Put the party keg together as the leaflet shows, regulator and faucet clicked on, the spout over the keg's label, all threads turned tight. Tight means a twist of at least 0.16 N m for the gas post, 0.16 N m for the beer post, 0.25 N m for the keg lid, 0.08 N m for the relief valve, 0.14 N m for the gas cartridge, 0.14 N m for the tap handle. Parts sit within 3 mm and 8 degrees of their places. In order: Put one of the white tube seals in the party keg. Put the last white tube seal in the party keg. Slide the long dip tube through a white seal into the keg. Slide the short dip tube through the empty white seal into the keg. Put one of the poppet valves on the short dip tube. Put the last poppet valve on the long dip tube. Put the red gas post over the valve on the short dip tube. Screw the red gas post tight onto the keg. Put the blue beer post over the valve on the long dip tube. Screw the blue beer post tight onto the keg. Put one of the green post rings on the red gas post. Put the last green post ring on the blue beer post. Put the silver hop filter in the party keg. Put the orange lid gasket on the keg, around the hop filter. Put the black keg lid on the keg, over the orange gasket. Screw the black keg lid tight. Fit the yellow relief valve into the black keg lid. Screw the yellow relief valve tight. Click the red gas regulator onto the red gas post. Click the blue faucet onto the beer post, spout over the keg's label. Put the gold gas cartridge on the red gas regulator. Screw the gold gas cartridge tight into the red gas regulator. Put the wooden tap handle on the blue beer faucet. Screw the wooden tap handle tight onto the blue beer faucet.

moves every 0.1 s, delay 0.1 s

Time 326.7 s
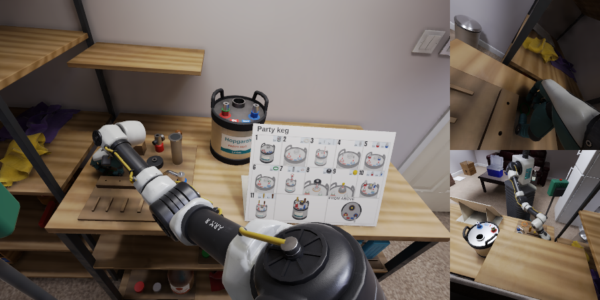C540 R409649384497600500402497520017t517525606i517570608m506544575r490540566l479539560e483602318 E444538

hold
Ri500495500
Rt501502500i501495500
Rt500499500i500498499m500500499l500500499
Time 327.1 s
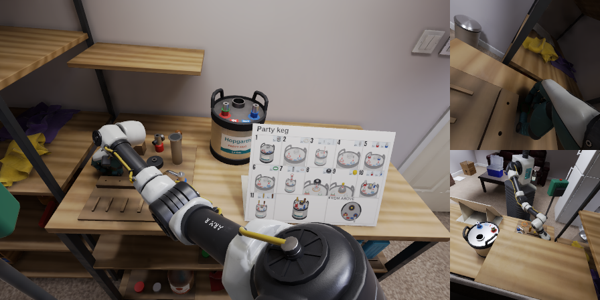C540 R409649384497600501402497520012t517528606i517566608m506544575r490540566l479539560e483601318 E444538

R501500498t500500499m500500497r500501498l500500498
Rr500500497l500500497
Rt500502499i500497499m500500497
Rm500500497r500500497l500500498
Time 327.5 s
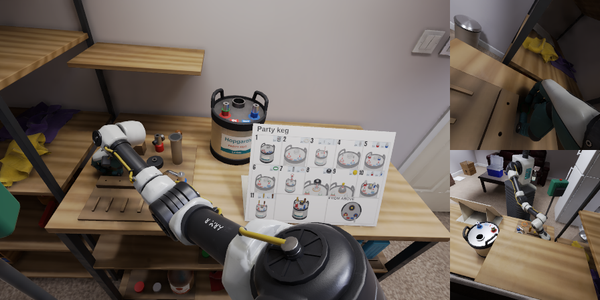C540 R409649384497600501402497520013t517527606i517566608m506544572r490540564l479540558e483601318 E444538

hold
hold
R501494499
R501489499500501500500
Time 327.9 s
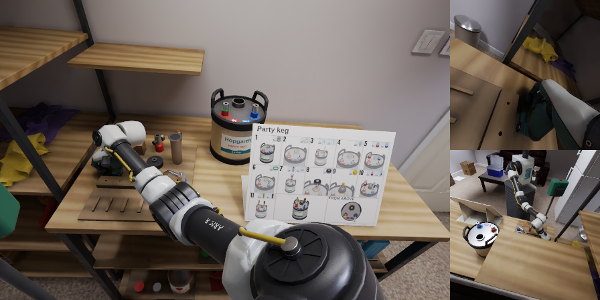C540 R409649384497600501402497520012t517528606i517566608m506544569r490540561l479540556e483602318 E444538

R503483500500504500500
R507480501500508500500
R515482503500512500500
R523485506501516500500
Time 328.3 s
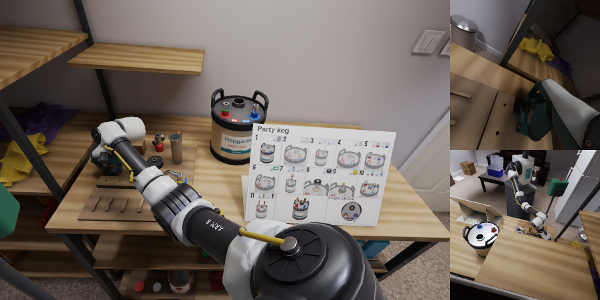C540 R410645384497600500403497524012t517528606i517566608m506544569r490540561l479540556e484603317 E444538

R529490509500518500500
R531492510500519500500
R530492510500519500500
R529492510500519500500
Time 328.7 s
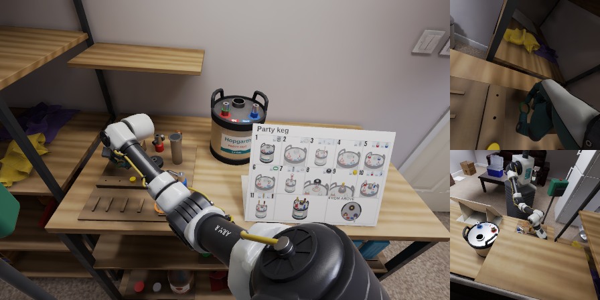C540 R419641388497600501411497545012t517528606i517566608m506544569r490540561l479540556e492609317 E444538

R527490510500519500500
R525489510500519500500
R522488509501518500500
R518489507500517500500
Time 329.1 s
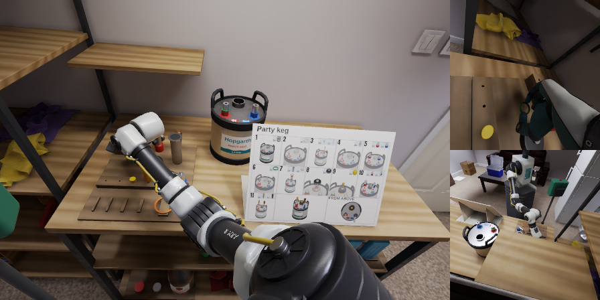C540 R430638392497600502425496566012t517528606i517566608m506544569r490540561l479540556e499613317 E444538

R512491504500514499500
R507493502500510499500
R502495500501506500500
hold
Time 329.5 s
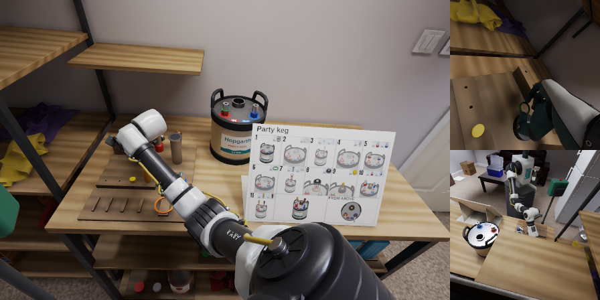C540 R435635394498600503439497579012t517528606i517566608m506544569r490540561l479540556e500614317 E444538

R500498499500500500500
hold
hold
hold
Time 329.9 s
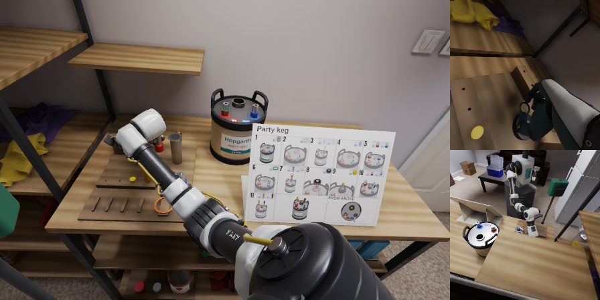C540 R435635395498600503441496581012t517528606i517566608m506544569r490540561l479540556e500614317 E444538

R500496498
R500491498e500492500
R500483499e500484499
R500475499e500475499
R501471498e499472499
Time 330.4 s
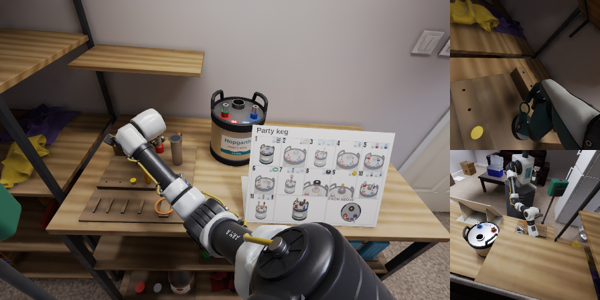C540 R434634395498600503441496580012t517528606i517566608m506544569r490540561l479540556e500613317 E444538

R500468498e499470499
R500472499e499471499
R500475499e500473499
R501479499e501475498
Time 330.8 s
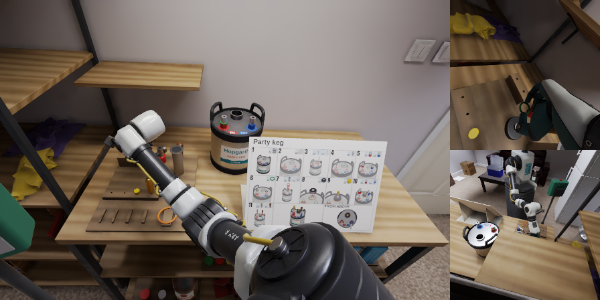C539 R431633397498600503441496580012t517528606i517566608m506544569r490540561l479540556e496612319 E444538

R501478499e501475498
R500477498e500474498
R500475498e500474499
R500476498e500474499
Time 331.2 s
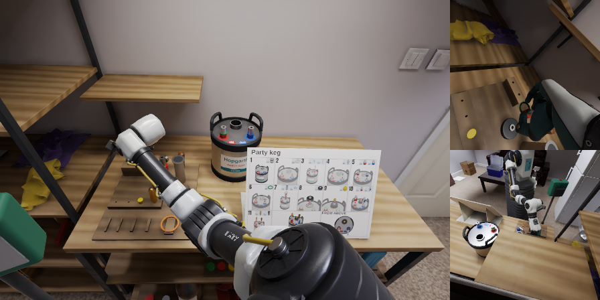C539 R429634398498600503441497580012t517528606i517566608m506544569r490540561l479540556e493612319 E444538

R501476499e500474499
R500476499e500474499
R500477499e500475499
R500479498e500476499
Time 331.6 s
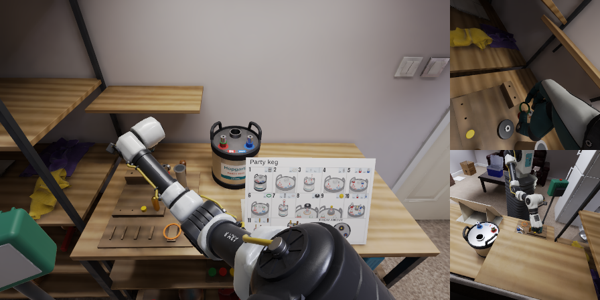C538 R427634399498600503441496580012t517528606i517566608m506544569r490540561l479540556e492611320 E444538

R501480498e501476499
R501483499e501477499
R501489499e501485499
R500496498
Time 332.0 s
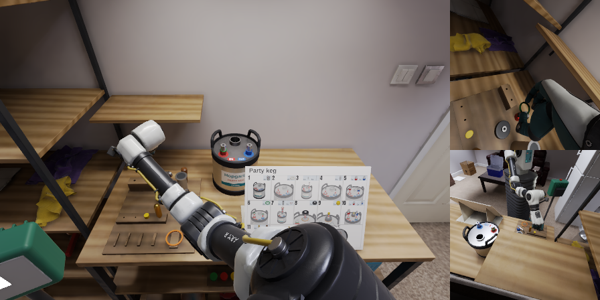C538 R426636400498600503441496580012t517528606i517566608m506544569r490540561l479540556e491611320 E444538

hold
hold
hold
hold
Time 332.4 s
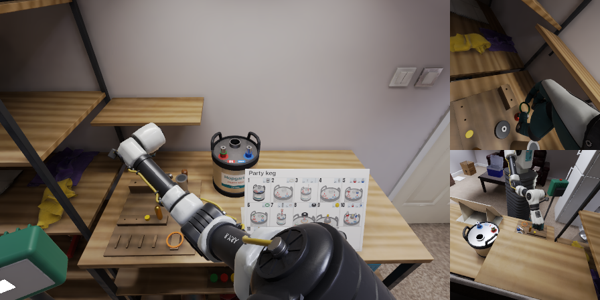C538 R426638400498600503441497580012t517528606i517566608m506544569r490540561l479540556e491611320 E444538

R505497499500505500500
R511497501500511500500
R523498503500516500500
R533498505500519500500
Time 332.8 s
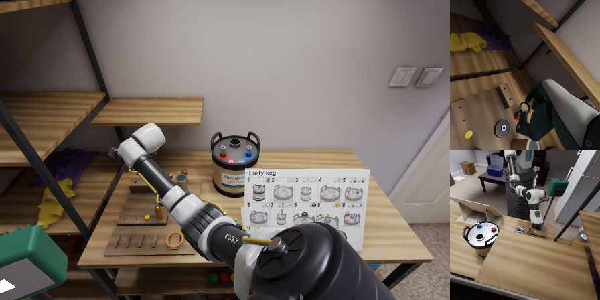C538 R428637400498600503446497584012t517528606i517566608m506544569r490540561l479540556e491612319 E444538

R542497506500521500500
R546496507500522500500
R548496508500522499500
R548495509500521499500
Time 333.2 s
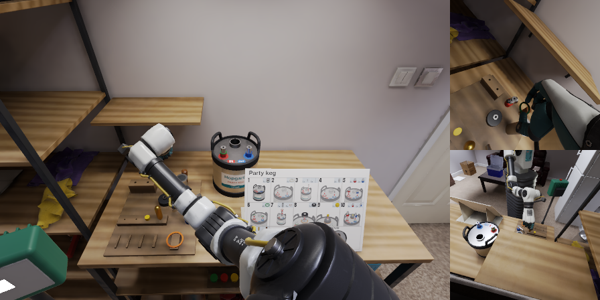C538 R442637403498600503470497595012t517528606i517566608m506544569r490540561l479540556e500615320 E444538

R547494509500521499500
R548492510500521500500
R548492510500521500500
R548491510500521500500
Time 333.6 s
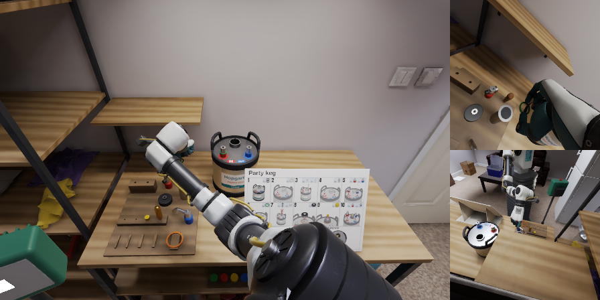C538 R460636407500600503498497600012t517528606i517566608m506544569r490540561l479540556e511616323 E444538

R546491510500521499500
R546490510500522499500
R545489510500522499500
R544489510500521500500
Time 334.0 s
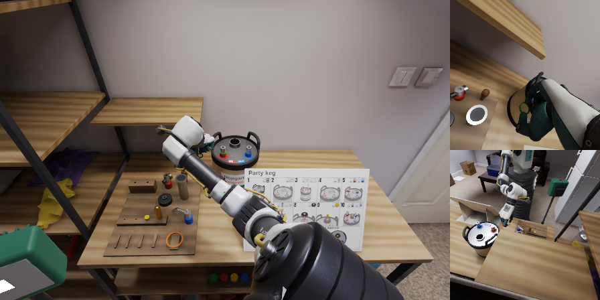C538 R478633412501600503525497597012t517528606i517566608m506544569r490540561l479540556e521612327 E444538

R542489510500521500500
R542489510500521500500
R541489509500521499500
R540489509500521499500
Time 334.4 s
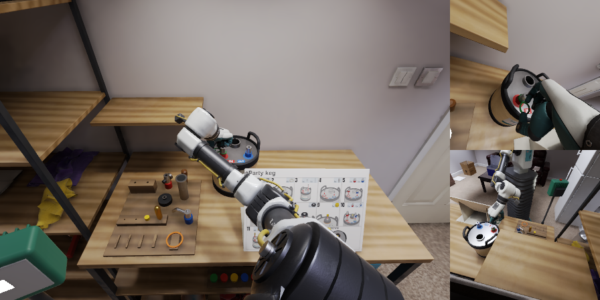C538 R494630416501600503552497586012t517528606i517566608m506544569r490540561l479540556e528607332 E444538

R538489509500521500500
R536490510500522500500
R534491509500521500500
R532493508500521500500
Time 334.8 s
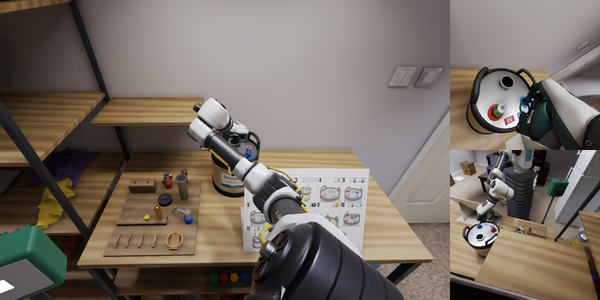C538 R509626420502600502573497568012t517528606i517566608m506544569r490540561l479540556e532601335 E444538

R529494508500521499500
R525497507500521499500
R518501504500518499500
R512504502500514500500
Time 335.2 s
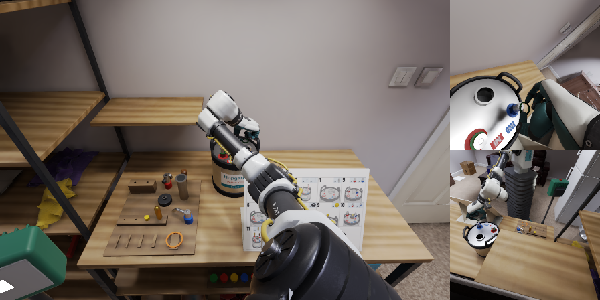C538 R521625424503600501589497545012t517528606i517566608m506544569r490540561l479540556e528597339 E444538

R507509500500509500500
R503513499
R501511498501501499500
hold
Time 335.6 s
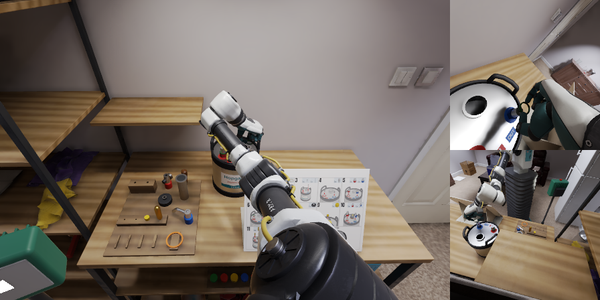C538 R524629425503600500595497532012t517528606i517566608m506544569r490540561l479540556e523596340 E444538

hold
hold
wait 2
R500498497
hold
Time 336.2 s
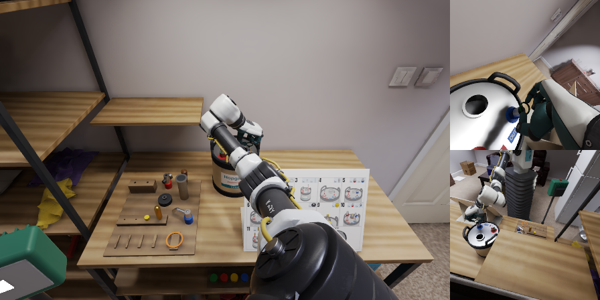C538 R524630425503600501595496532012t517528606i517566608m506544569r490540561l479540556e523596339 E444538

hold
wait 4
R500499498
R499501498502500500500
R499503497503500500500
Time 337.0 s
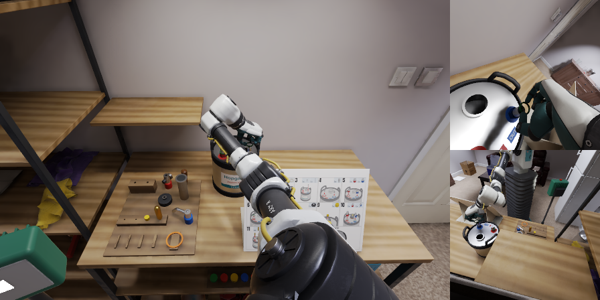C538 R524631425503600501595496532012t517528606i517566608m506544569r490540561l479540556e524597339 E444538

R499503497504500500500
R500503497
R500502498
R501503498
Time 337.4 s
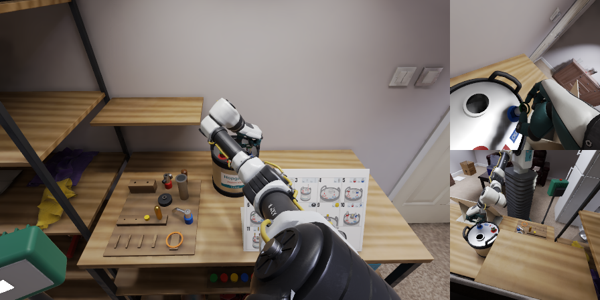C538 R524632425503600505595495532012t517528606i517566608m506544569r490540561l479540556e526598338 E444538

R501503498
R500502498
hold
hold
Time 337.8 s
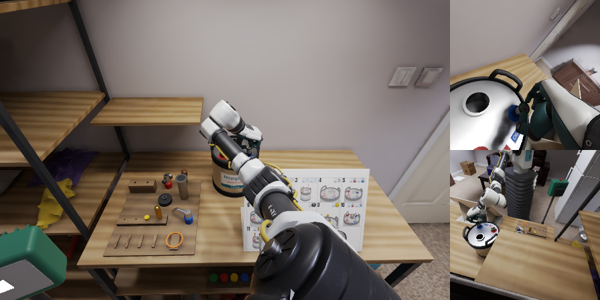C538 R524634425503600505595495531012t517528606i517566608m506544569r490540561l479540556e526599338 E444538

hold
R500501498
R500504498
R500507498
R500506499501500500500t500501500i501497499m500500499r500501499l500500499
R500504498t500501500i500499500r500501500
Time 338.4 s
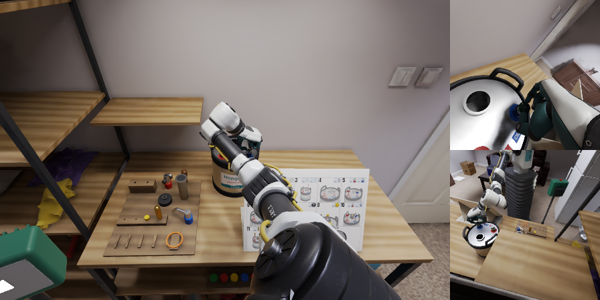C538 R524636425503600505595495532012t517528606i517566608m506544569r490540561l479540556e525599337 E444538

Rt500499500i500501500m500500501r500499500l500500501
Rt500496500i500504500m500500501r500499501l500500501
Ri500504500
Rt500498500m500500502r500500502l500500501
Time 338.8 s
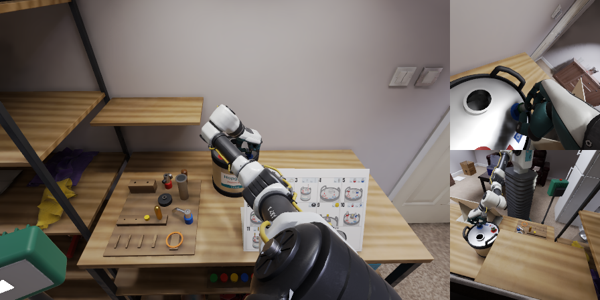C538 R524637425503600506595495531014t517527606i517567608m506544570r491540561l478540556e525600337 E444538

Rm500500503l500500502
Rm500500503r500500502
Rm500500503r500500502l500500502
hold
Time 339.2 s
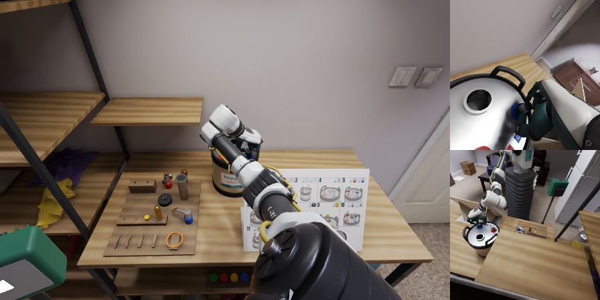C538 R524637425503600506595495531017t517525606i517570608m506544573r491540564l478540558e525600337 E444538

Rr500500502
hold
R499492498
R497481498
R488474497500497500500
R472476495500492500500
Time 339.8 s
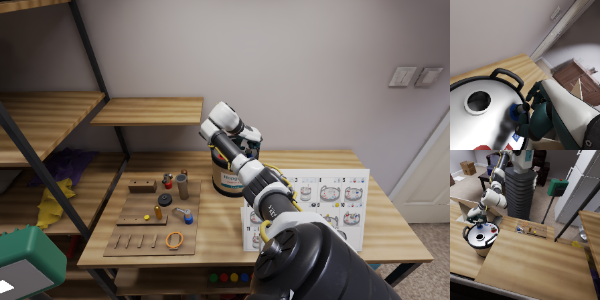C538 R523634425503600506595495532017t517525606i517570608m506544574r491540566l478540559e525600337 E444538

R458480493500488500500
R451479492500485500500
R456477493500486500500
R467479494500488500500
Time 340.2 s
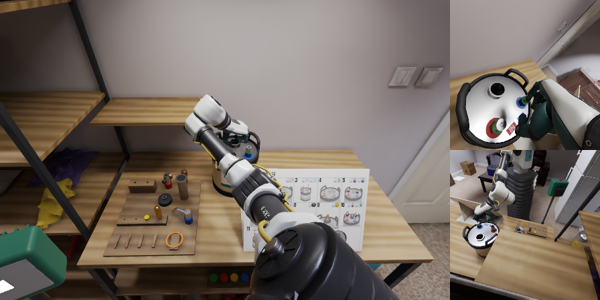C538 R508626423502600506588495546017t517525606i517570608m506544574r491540566l478540559e519600337 E444538

R481485496500492500500
R493492497
hold
hold
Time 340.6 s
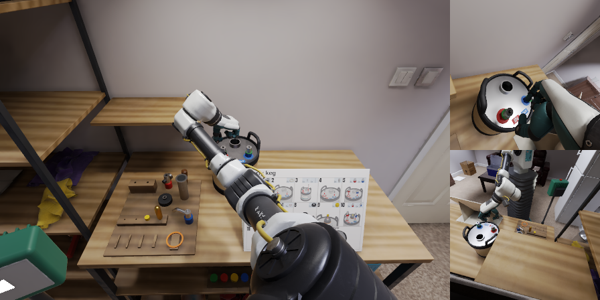C538 R501621422502600506584495554017t517525606i517570608m506544574r491540566l478540559e515601336 E444538

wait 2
Rt500499502i499501502m500500501
Rt501494509i499508510m499500512
Rt500482516i501522516m498512533
Rt499470515i505531513m499541547
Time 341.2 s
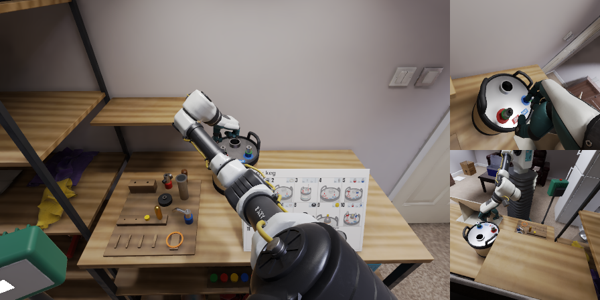C538 R501621422502600506584495554023t518521612i516575615m506543581r491540566l478540559e515601336 E444538

Rt500471508i505524506m501556537
Rt498480501i506511501m502548519
Rt498491499i503505499m502529503
hold
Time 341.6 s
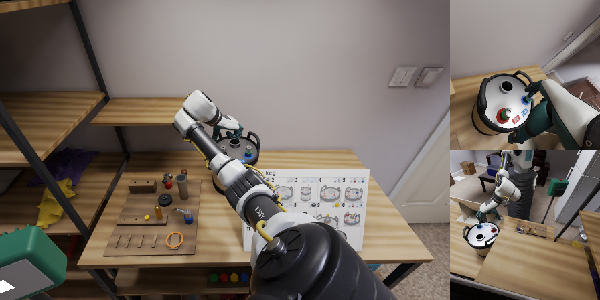C538 R501621422502600506584495554096t517490623i522603625m506599626r491540566l478540559e515601336 E444538

hold
R493499494500495501500t500506501i501497501m500497500
R483501489499490501500t500512501i500484501m500488500
R468505481498485500500t500515501i500484501
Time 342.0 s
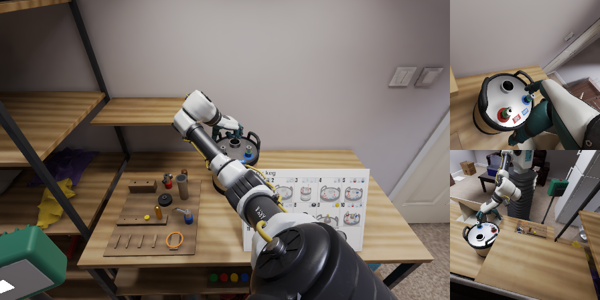C538 R500622421501600506582496557096t515491624i524604625m507604625r491540566l478540559e515601336 E444538

R457509477498483500500t500513500i500488500m500488500
R450515476498481500500t500512500i500496500m500488500
R448519478498481500500t500506500i500495500m500490500
R449524482498481500500t500504500i500495500m500495500
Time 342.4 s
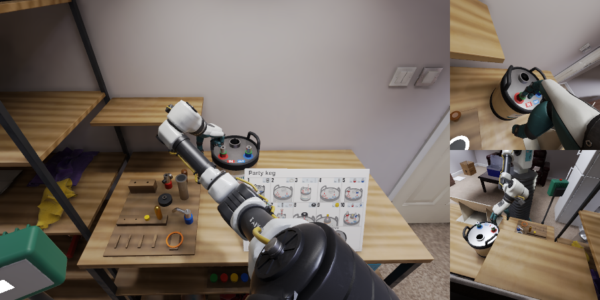C538 R483626413500600504567497574065t515508624i523588625m507588625r491540566l478540559e511607331 E444538

R451527486498482500500t500503500i500499500m500500499
R454532490498482500500t500506500i500499500m500499500r499501498l501500499
R457535492498483500500t500502500i500498500m500498500r499500500l501500500
R465538495499486500500t500503500i500497500m500497500r500500498l501500499
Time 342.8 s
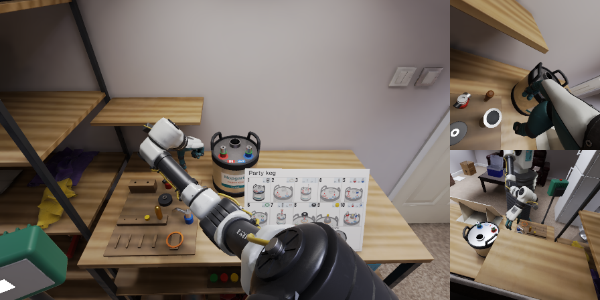C538 R465638408500600501547499588057t515512624i523585625m506585625r490540565l479540559e501612324 E444538

R474538497500490501500t500497500i500499500m500499500r500500501l500499501
R486531499
R495522499
R500511499500500500500t500499500
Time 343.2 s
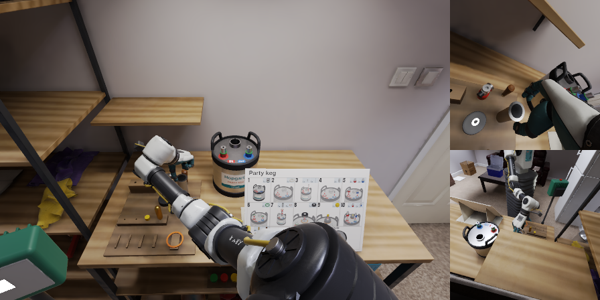C538 R456652407500600500536500593057t515511624i523583625m506583625r490540566l479539559e495614319 E444538

hold
hold
hold
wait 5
R500497499
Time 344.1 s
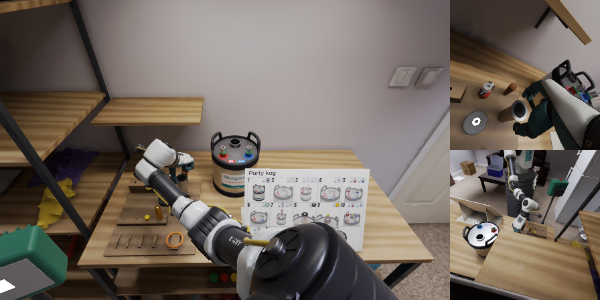C538 R456654407500600500536500593058t515510624i523583625m506583625r490540566l478539559e494614319 E444538

hold
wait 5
R501504498
R501510498
R500514497
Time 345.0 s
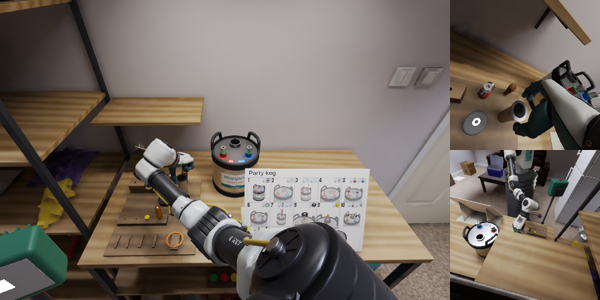C538 R456654408500600500536500593058t515510624i523583625m506583625r490540566l478539559e494614319 E444538

R500512498
R500507498
hold
hold
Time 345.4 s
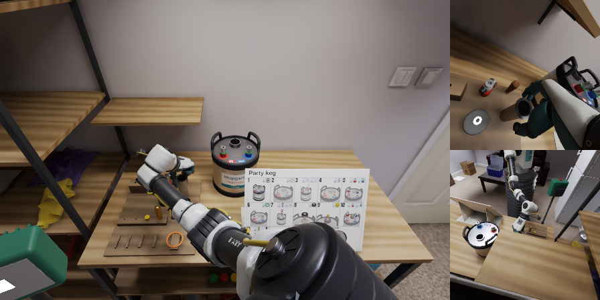C538 R456660407500600500536500593058t515510624i523583625m506583625r490540566l478539559e494615318 E444538

Rt500506500i500494500m500494500
Rt500512500i500488500m500488500
Rt500512500i500488500m500488500
Rt500501500i500499500m500499500
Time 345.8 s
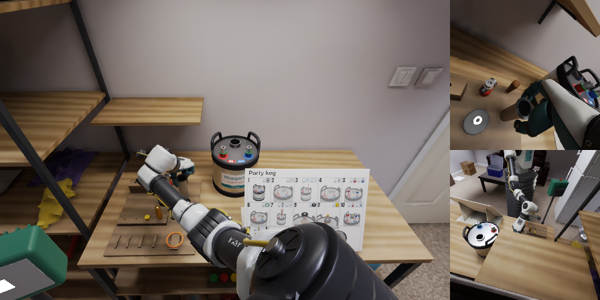C538 R456660407500600500536500593043t515518624i523575625m506575625r490540566l478539559e494615318 E444538

Rt500504499i500499499m500499499r500500499l500501499
Rt500506499i500498499m500499499r500500497l501500497
Rt500507499i500495499m500496499l501501497
Ri500496500r500500497
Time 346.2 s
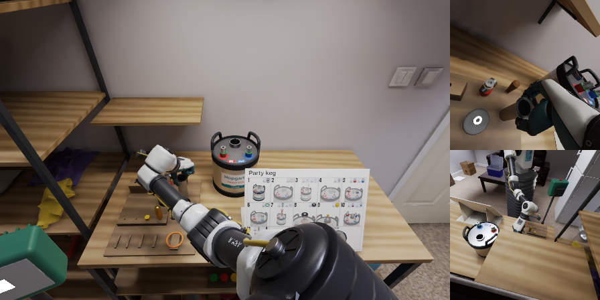C538 R456660407500600500536500593036t515522624i524574625m506572625r490540564l479539558e494615318 E444538

Ri500496500m500497500r500500497l501500498
Rt501505499l500500498
Ri499496500r500500497l500500498
Rl500501498
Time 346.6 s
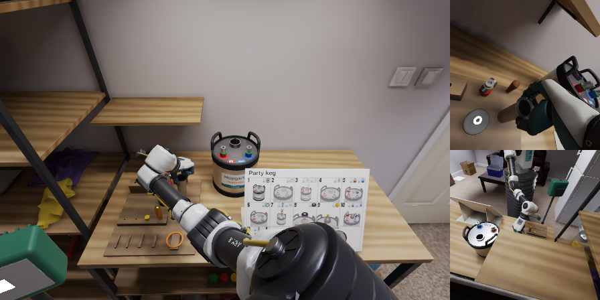C538 R456660407500600500536500593034t515522624i524573625m506571625r490540561l479539555e494615318 E444538

R501491499i499495499m500497499r500501498l500501498
R501479499
R503463500
R506451501500498500500t501506500i500497500m500498500r500501499l500501499
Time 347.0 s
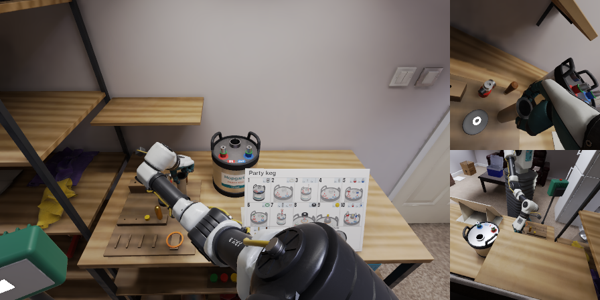C538 R456655407500600500536500593034t515522624i523572625m507570624r490541559l478541553e495614318 E444538

R512443503500496500500
R516442505500492500500
R521443508501490499500
R524446510501488499500
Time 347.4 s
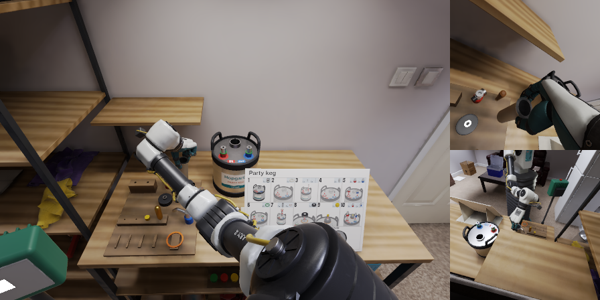C538 R461635409500600500530500595034t515522624i524572626m507570625r490542558l478541552e499612323 E444538

R528448513501487499500
R531450515500486499500
R534454517500486499500
R536457519501486499500
